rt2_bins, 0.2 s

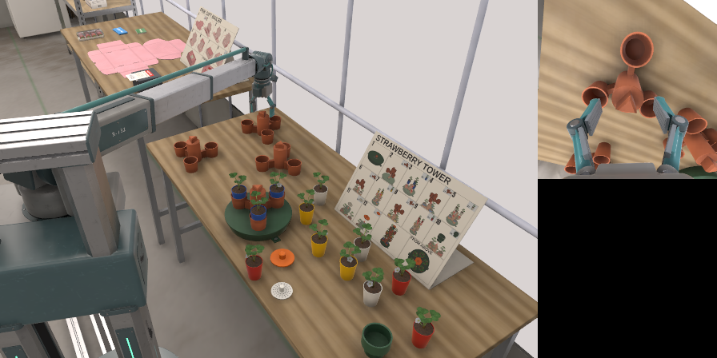R 844 -616 803, 0 0 -100, -66 -75 0, 77. Base. Camera -874 -339 1729, 79 -14 -59, -18 -98 -2

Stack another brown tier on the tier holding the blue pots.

0 128 128 114 128 128 128 49 128 128 128
